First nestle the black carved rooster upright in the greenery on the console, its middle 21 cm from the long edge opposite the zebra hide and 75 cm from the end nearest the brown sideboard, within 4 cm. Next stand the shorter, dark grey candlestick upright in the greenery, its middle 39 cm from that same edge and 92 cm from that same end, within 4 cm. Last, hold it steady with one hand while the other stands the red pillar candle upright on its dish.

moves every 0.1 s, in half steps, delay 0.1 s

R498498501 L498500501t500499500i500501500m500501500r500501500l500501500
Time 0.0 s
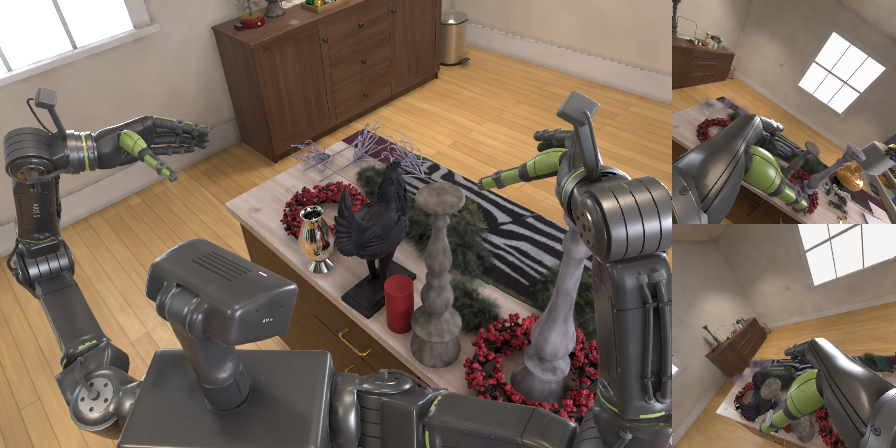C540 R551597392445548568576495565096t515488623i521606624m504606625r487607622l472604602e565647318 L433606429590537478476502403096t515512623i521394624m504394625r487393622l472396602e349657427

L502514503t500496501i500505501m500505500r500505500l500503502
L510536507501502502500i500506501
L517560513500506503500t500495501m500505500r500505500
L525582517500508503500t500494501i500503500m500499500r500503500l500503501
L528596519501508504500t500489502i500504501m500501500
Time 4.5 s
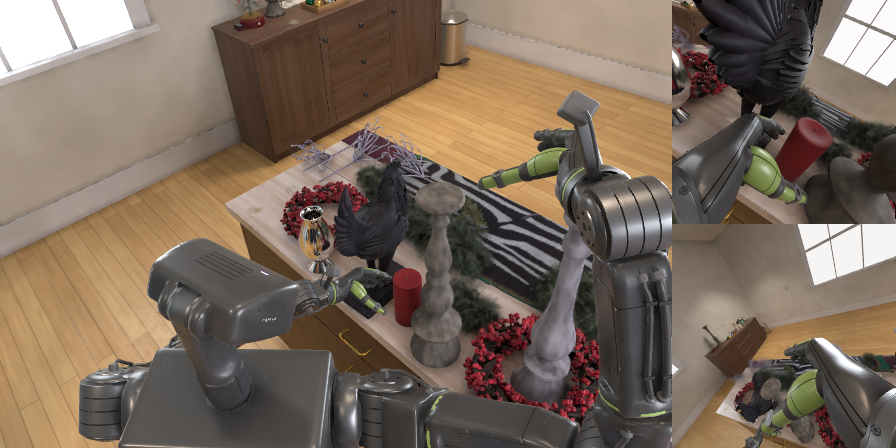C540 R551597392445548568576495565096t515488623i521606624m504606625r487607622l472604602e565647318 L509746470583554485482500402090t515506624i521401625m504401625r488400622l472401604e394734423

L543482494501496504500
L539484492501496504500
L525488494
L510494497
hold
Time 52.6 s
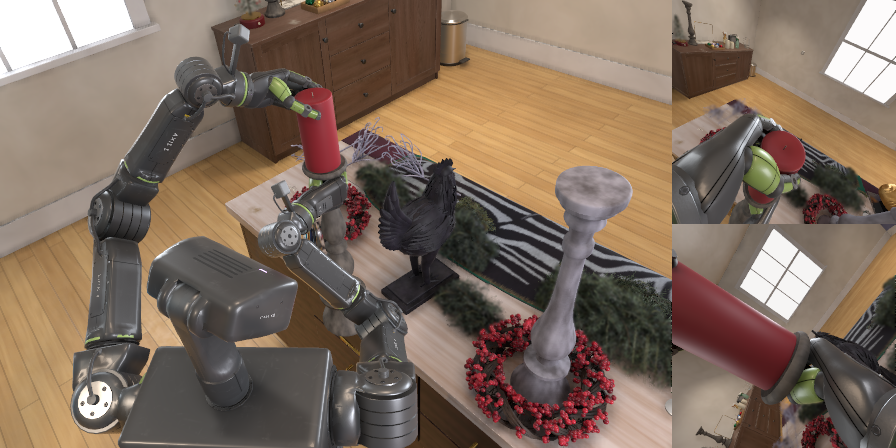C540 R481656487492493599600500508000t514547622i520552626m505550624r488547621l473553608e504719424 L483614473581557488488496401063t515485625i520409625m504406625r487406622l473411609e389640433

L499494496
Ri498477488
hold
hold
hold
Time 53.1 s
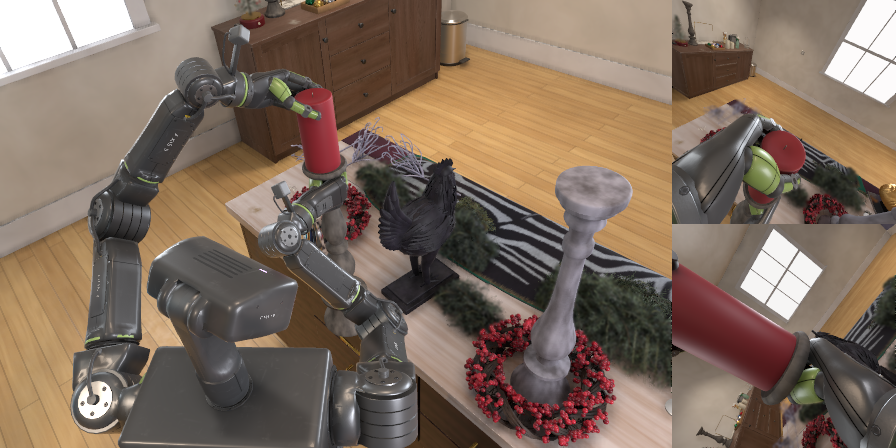C540 R481656487492493599600500508000t515547622i521552625m505550624r488547621l473553608e504719424 L483614473581557488488496401063t516485625i521409625m504406625r487406622l473411609e389640433

hold
L498498494t501470492i500515500m501510499r501504500
Lt500488499i500506501m500504500r500501500
L499498496t500501500i500499500m500499500r500499500l500499500
Lt500503500i500497500m500497500r500497500l500497499
Lt501504500i500495500m500495500r500496500l500495498
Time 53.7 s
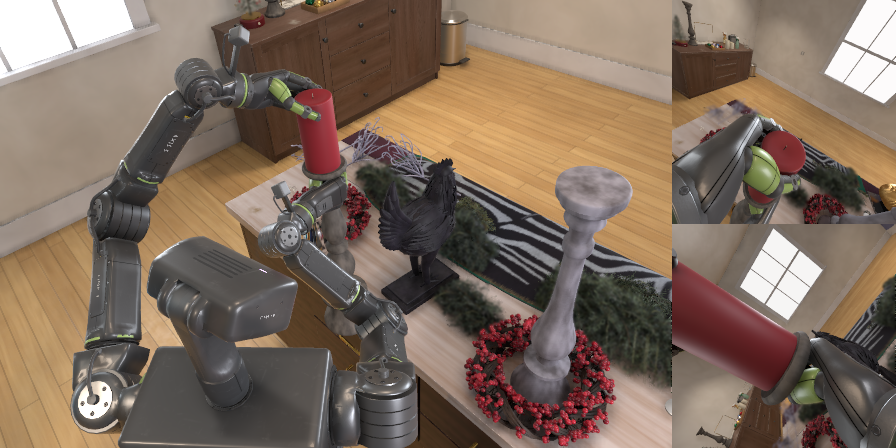C540 R481656487492493599600500508000t515547622i521552625m505550624r488547621l473553608e504719424 L483615473581557488488496401064t515486625i521408625m504406625r487405622l473411609e389640434

Lt501522499i500486499m500488500r500490500l499487494
Rt509525486 Lt500521499m500490500r500490500l500492497
Ri498476487 Lt500514499i500494499m500495500r500495500l499494497
L496496495t499502500i500503502m500503500r500502500
L482484498i500507502m500507500r500505500
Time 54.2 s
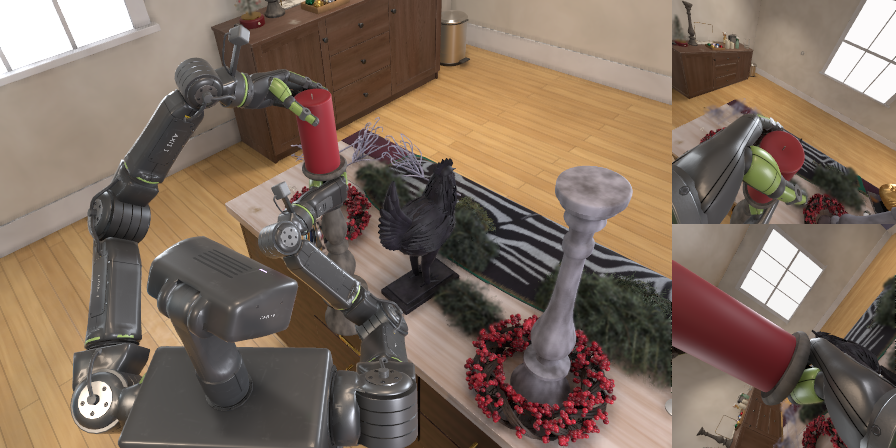C540 R481656487492493599600500508000t515547622i521552625m505550624r488547621l473553608e504719424 L483614473581557488488496401096t515508624i521394624m504394625r487394622l473402605e389640434

L461466501i500506501r500505500l500500501
Rt510525486 L441454503t500499500i501500500l500501501
L427452506i501495498l500500501
L414464508l500499500
L407482508i500497499
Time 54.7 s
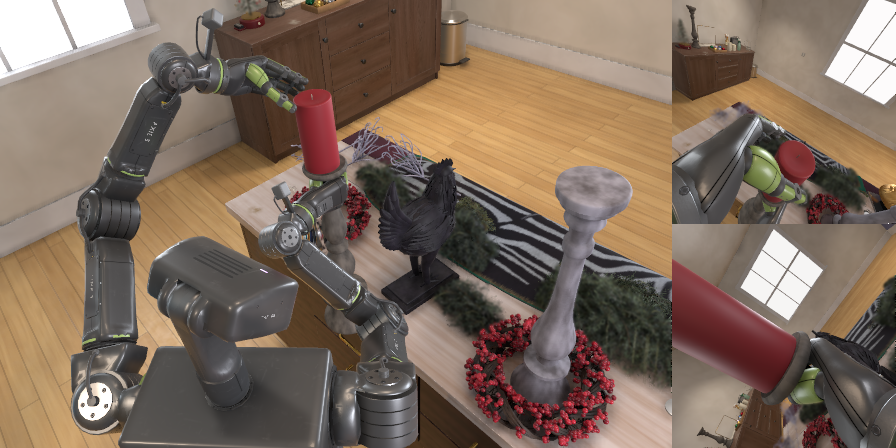C540 R481656487492492599600500508000t515547622i521552625m505550624r488547621l473553608e504719424 L471606475581557488488496401090t515506625i521402626m504400625r487400622l472402606e385637431

L404498510
L408508510
L424510508
L445506503
L472502498
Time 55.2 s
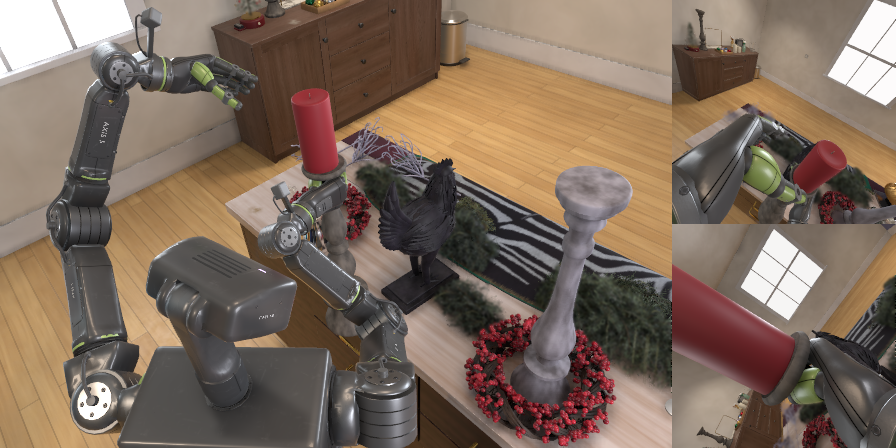C540 R481656487492493599600500508000t515547622i521552625m505550624r488547621l473553608e504719424 L447606478581557488488496401090t515506624i521402627m504400625r487400622l472400605e371640430

hold
hold
hold
hold
hold
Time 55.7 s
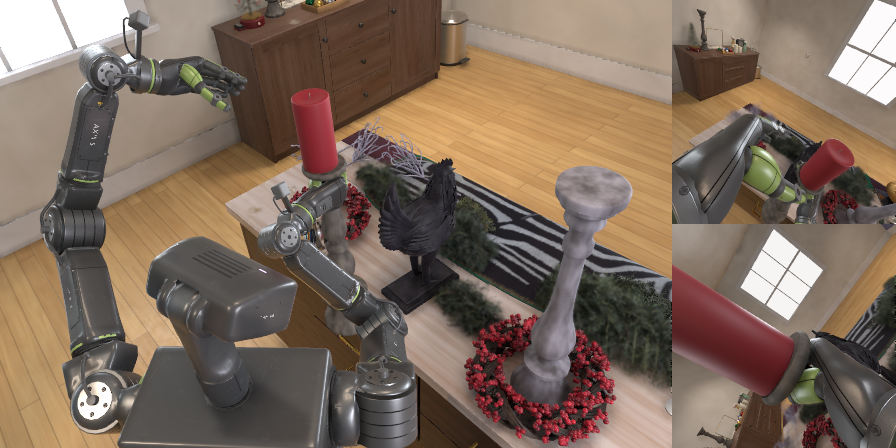C540 R481656487492492599600500508000t515547622i521552625m505550624r488547621l473553608e504719424 L443606479581557488488496401090t515506624i521402627m504400625r487400622l472400605e369641430

R519484486497504502500
R542472472500508503500
R563460462500512503500t510525487
R578456458500514503500
R585454461498516501500e540476511
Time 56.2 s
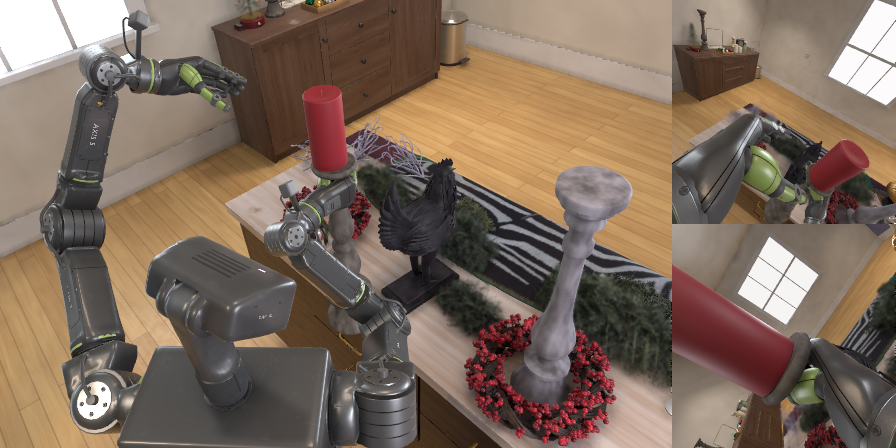C540 R489652482497491600600502503000t515547622i521552625m505550624r488547621l473553608e507718424 L443606479581557488488496401090t515506624i521402627m504400625r487400622l472400605e369641430

R589454466496518501500e545472512
R589456473496520501500e546474509
R590456477496520501500t511525486e542474507
R592458483496520501500e542476504
R592458488496520501500e541476502
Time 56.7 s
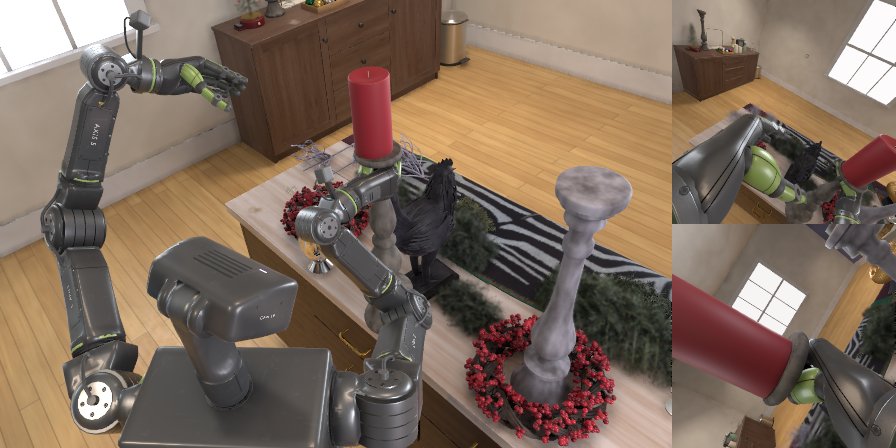C540 R513641475513489599599502487000t515547622i521552625m505550624r488547622l473553608e518712426 L444606479581557488488496401090t515506624i521402627m504400625r487400622l472400605e369641430

R593462495496520501500e521486502
R593462499496522501500e514490502
R591464503496522501500i498475487l501500500e505490504
R590462504497522502500
R587466508497520502500
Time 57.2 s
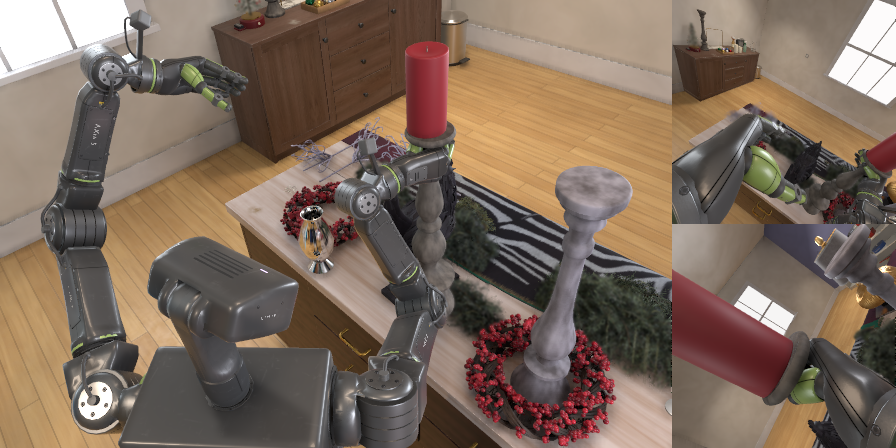C540 R537633474530490595595502470000t515547622i521552625m505550624r488547621l473553608e525708426 L444606479581557488488496401090t515506624i521402627m504400625r487400622l472400605e369641430

R584468511497518502500
R567474508497514502500
R544480506496510501500i498475486
R518486502
Rt510524487
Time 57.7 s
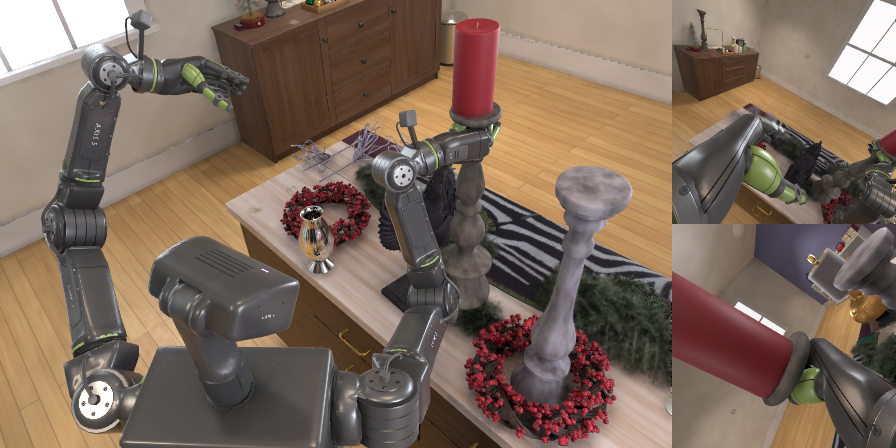C540 R561627477545490589589502455000t515547622i521552626m505549624r488547622l474553608e531703425 L444606479581557488488496401090t515506624i521402627m504400625r487400622l472400605e369641430

hold
Rl501500500
R498494497497500502500i498476487
R498494497
R508492501497502502500l500501500
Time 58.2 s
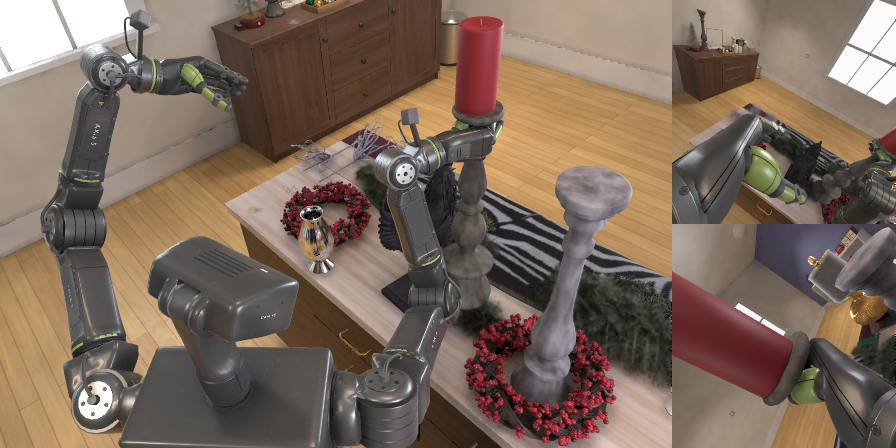C540 R561627477546490588589502454000t515547622i521552625m505549624r488547622l475553608e531703425 L444606479581557488488496401090t515506624i521402627m504400625r487400622l472400605e369641430

R529488509498506504500
R552486521501510504500
R569486534501512504500e519476499
R575488542501512504500e517470500
R574492548498512504500e511466502
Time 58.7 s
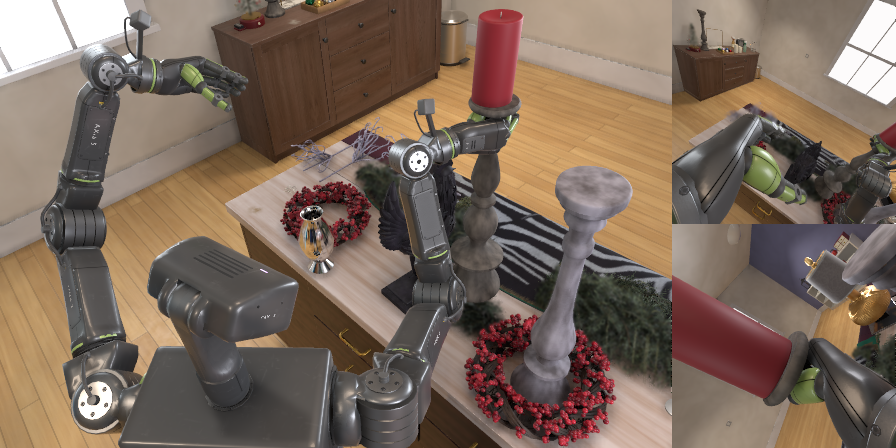C540 R572626483551489585586504449000t515547622i521552625m505549624r488547622l474554608e534700425 L444606479581557488488496401090t515506624i521402627m504400625r487400622l472400605e369641430

R569496554497510502500r501496498l501500500e510460503
R564500558497508502500e505452506
R561506557497508502500e502450506
R560514555497508502500r500499499e501448504
R557532548
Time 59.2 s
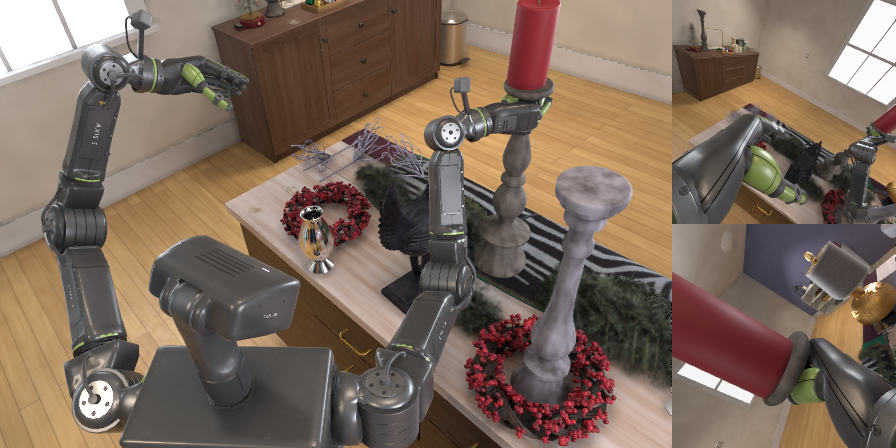C540 R591628497558489581581505442000t515547622i521552625m505549624r488545620l475554608e537690426 L444606479581557488488496401090t515506624i521402627m504400625r487400622l472400605e369641430

R549546536t511524487
R541562522i498475487r500501501
R530574508
R520578498
R514574492497498502500i498475486r500498499l498502500
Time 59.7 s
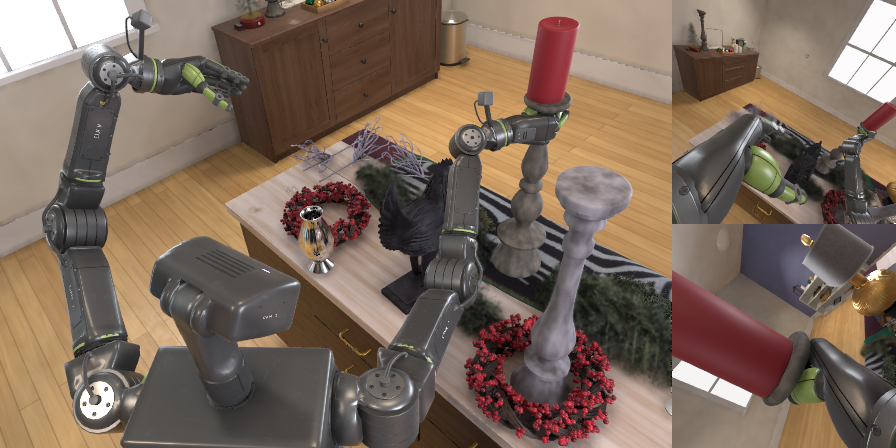C540 R607645508560489579580504440000t515547622i521552626m505549624r488545621l475554608e539691424 L444606479581557488488496401090t515506624i521402627m504400625r487400622l472400605e369641430

R510560493498496504500e512538482
R504542492e508522487
R498520494l501500500e500506497
Ri498475486l500500501e497496502
Rl501500500
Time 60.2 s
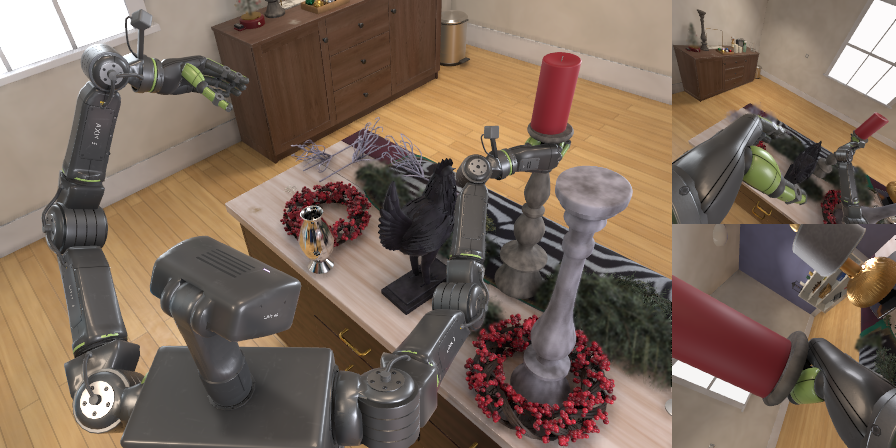C540 R610661507559488580581505441000t515547622i521551625m505549624r488544620l473556608e542702420 L444606478581557488488496401090t515506624i521402627m504400625r487400622l472400605e369641430

hold
Rl501498499
Rr500500501l501500500
R498502497503500500500t506513494i499487494m500497498
R495502496t499500500i500499500m500499500r500500499l500501500
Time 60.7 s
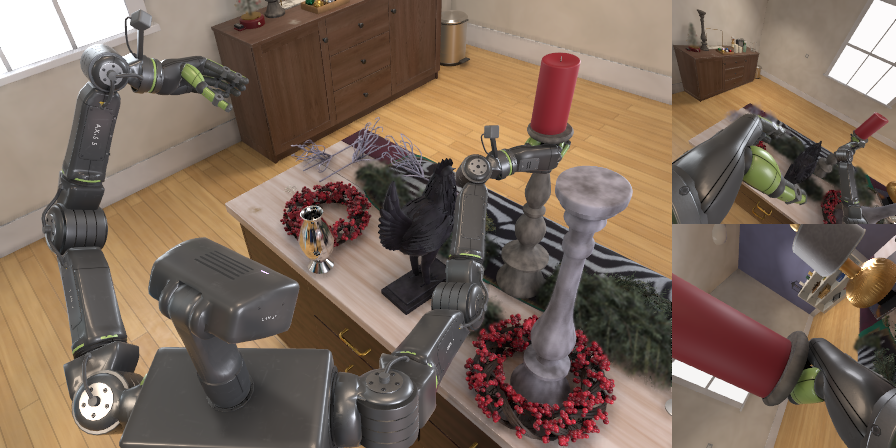C540 R610661507559489580581505441000t515547622i521551625m505549624r488544620l473555608e542701420 L444606479581557488488496401090t515506624i521402627m504400625r487400622l472400605e369641430

R494504495t500498500i500502500m500502500r500503500l500502500
R492504496t500496500i499504500m500504500r499507501l500503500
R493506497t500488501i500513501m500507499r499515501l499509501
R494504495t500471501i500520500m500523501r499524502l499519501
R494502495t500456500i499526500m500529502r498536501l499528501
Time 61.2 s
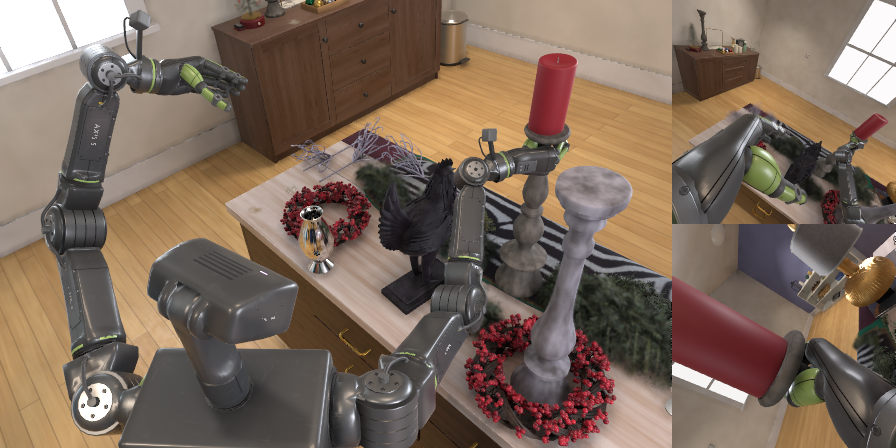C540 R608662507559488580581506441000t515542623i522557626m505553624r487551621l473560609e542703420 L444606479581557488488496401090t515506624i521402627m504400625r487400622l472400605e369641430

R494502495t500466499i499521499m500530501r500530501l500523500
Rt500484500i499517499l501515498
Rt500499500r502508499l501506498
Rm499503500r501503499
hold
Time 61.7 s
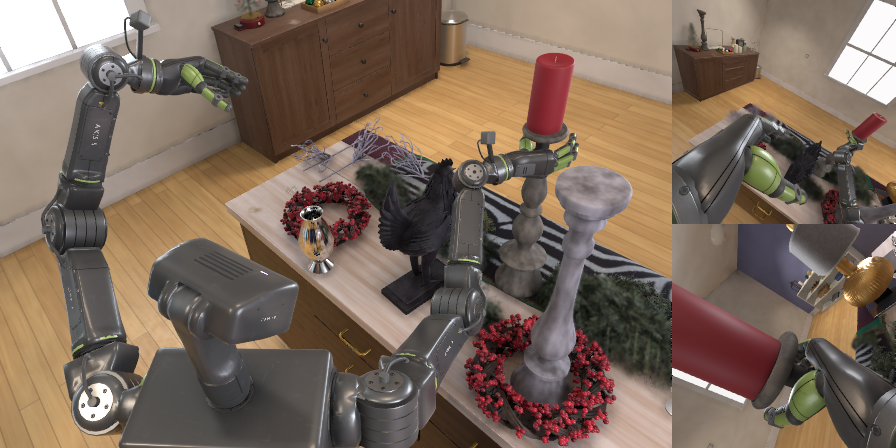C540 R608664506559488580581506441070t515503624i521588625m505588625r487588622l472590609e542704420 L444606478581557488488496401090t515506624i521402627m504400625r487400622l472400605e369641430

hold
hold
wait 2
R491498487
R479498471498500501500
R467498455496500501500
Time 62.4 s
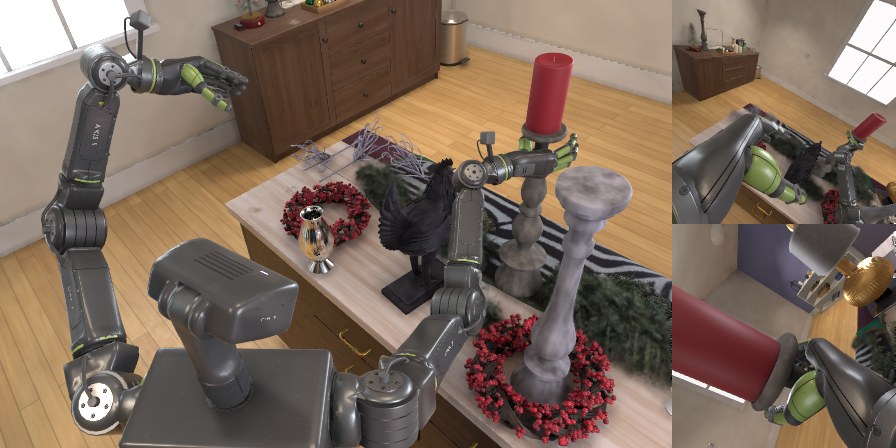C540 R607663506559488580581506441069t515504624i521589625m504589625r488590621l473590609e542705419 L444606478581557488488496401090t515506624i521402627m504400625r487400622l472400605e369641430

R459498443
R453500438497502502500e503544470
R450500435497502502500
R450498435496500501500
R451500432494500502500
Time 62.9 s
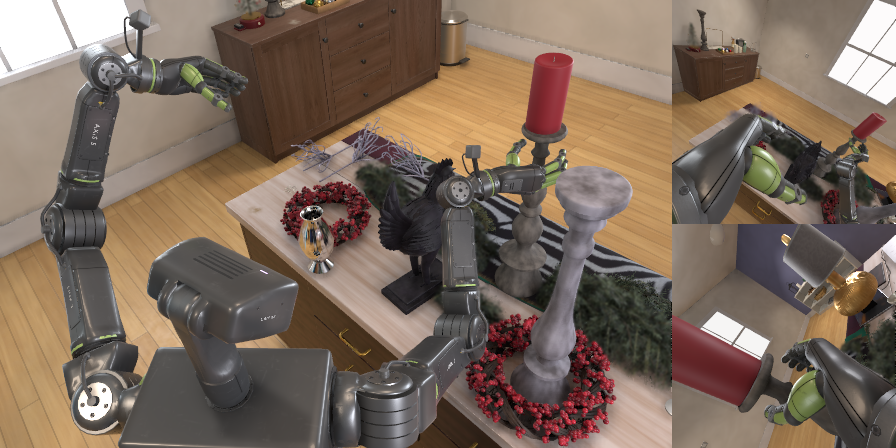C540 R598664493559492580580505441070t515504624i521589625m504589625r488590621l473590609e542717412 L444606478581557488488496401090t515506624i521402627m504400625r487400622l472400605e369641430

R450498430492500503500
R446496428488500504500
R446494428488500504500
R450496430488502504500e499514488
R457496440491502504500e500508493
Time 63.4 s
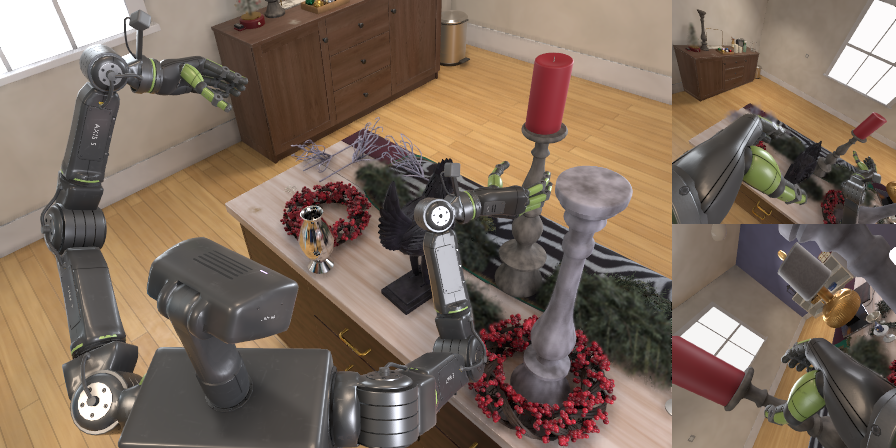C540 R583664473559501581581502441070t515504624i521589625m504589625r488590621l473590609e541726407 L444606478581557488488496401090t515506624i521402627m504400625r487400622l472400605e369641430

R468496456492500503500e490508500
R480498475e484508505
R492498489
hold
hold
